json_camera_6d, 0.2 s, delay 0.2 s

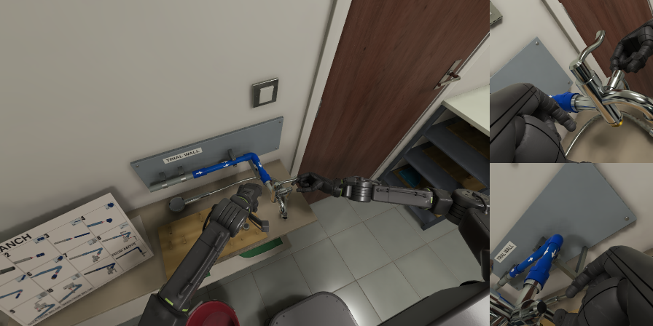R 179 84 757, -92 37 -14, -37 -67 64, 6, tips 14 29 103, 13 59 105, 5 37 62, -8 34 56, -18 33 50. L 39 119 690, 21 45 87, -27 88 -39, 23, tips 12 -15 105, 13 -64 105, 5 -37 62, -8 -33 55, -18 -33 50. Base. Camera 826, -2 -59 -81
{"right": {"position": [0.179, 0.084, 0.757], "rotation": [-0.146, -0.636, -0.758, -0.372, -0.675, 0.637], "gripper": 0.006, "thumb": [0.014, 0.029, 0.103], "index": [0.013, 0.059, 0.105], "middle": [0.005, 0.037, 0.062], "ring": [-0.008, 0.034, 0.056], "little": [-0.018, 0.033, 0.050]}, "left": {"position": [0.039, 0.119, 0.690], "rotation": [0.940, 0.157, -0.305, -0.273, 0.878, -0.392], "gripper": 0.023, "thumb": [0.012, -0.015, 0.105], "index": [0.013, -0.064, 0.105], "middle": [0.005, -0.037, 0.062], "ring": [-0.008, -0.033, 0.055], "little": [-0.018, -0.033, 0.050]}, "base": [0.000, 0.000, 0.000]}

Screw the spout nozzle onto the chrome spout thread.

{"right": {"position": [0.197, 0.119, 0.753], "rotation": [-0.162, -0.356, -0.920, -0.407, -0.825, 0.391], "gripper": 0.015, "thumb": [0.013, 0.021, 0.104], "index": [0.013, 0.058, 0.105], "middle": [0.005, 0.037, 0.062], "ring": [-0.008, 0.034, 0.055], "little": [-0.018, 0.033, 0.050]}, "left": {"position": [0.016, 0.187, 0.757], "rotation": [0.908, 0.295, -0.298, -0.397, 0.832, -0.388], "gripper": 0.023, "thumb": [0.012, -0.015, 0.105], "index": [0.012, -0.064, 0.105], "middle": [0.005, -0.036, 0.062], "ring": [-0.009, -0.034, 0.055], "little": [-0.018, -0.033, 0.050]}, "base": [0.000, 0.000, -0.001]}
